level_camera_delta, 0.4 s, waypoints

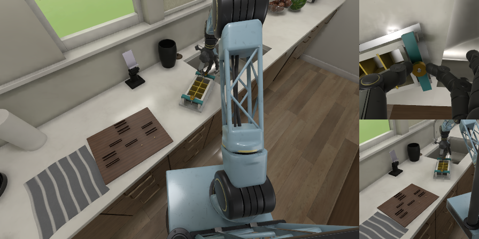R 176 663 836, 0 100 1, 72 -1 70, 21, tips 0 -23 175, 30 94 177, 0 22 177, -30 94 177. Camera 1675, 0 83 56, 100 0 0

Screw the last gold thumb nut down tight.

R502500497500475500502t500499500i500500500m500501500r500500500
